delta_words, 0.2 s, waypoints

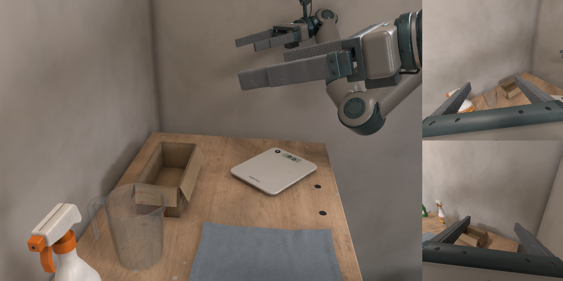R 110 238 1100, -93 18 -33, -31 12 94, 128. L 87 143 508, -79 32 53, 56 2 83, 128. Camera 582, 0 45 89, 100 0 0

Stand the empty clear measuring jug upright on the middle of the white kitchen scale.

R right 0 tipaway 0 L left 29 down 41 away 6 ccw 3 tipright 3
